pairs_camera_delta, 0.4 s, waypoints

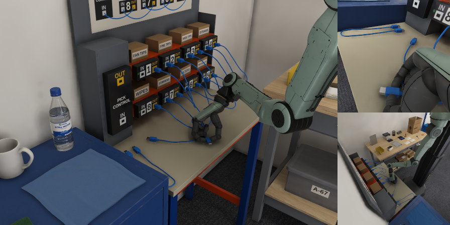R 148 118 1268, 4 100 3, -100 4 -1, 7, tips 22 33 129, 25 66 131, 8 52 89, -14 48 80. Base. Camera 714, 2 -88 -48

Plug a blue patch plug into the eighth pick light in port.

position x=-10 y=-8 z=-25 rotation rx=-0.2 ry=+2.4 rz=+3.7 grip=-7 thumb thumb_x=+2 thumb_y=+21 thumb_z=-9 index index_x=+4 index_y=-17 index_z=-12 middle middle_x=+0 middle_y=+0 middle_z=-4 ring ring_x=+0 ring_y=+0 ring_z=-4 | base forward=+0 left=+0 turn_left=+0.0
